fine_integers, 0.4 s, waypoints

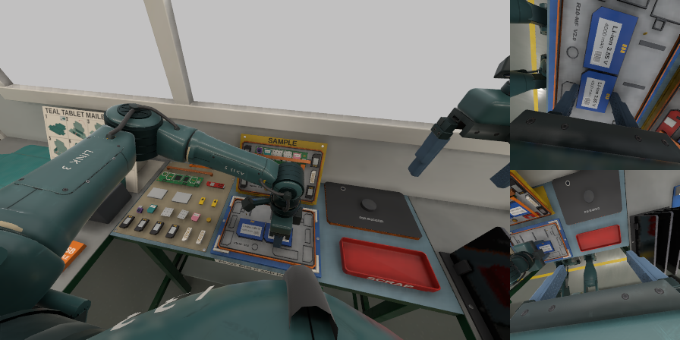R 386 -255 1058, 0 0 -100, 0 -100 0, 110. L 380 7 779, 0 1 -100, 100 0 0, 58. Base. Head 12 43. Camera 110 17 1267, 71 15 -69, 21 -98 0
38646,-25529,105806,-31410,1,-10,11000,37984,676,77942,-22145,-22165,-82,5820,0,0,0,2093,7579

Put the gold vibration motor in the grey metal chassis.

38644,-25526,105836,-31410,1,-15,11000,37988,2007,79783,-22169,-22169,-97,5821,-6,0,1,2088,7579
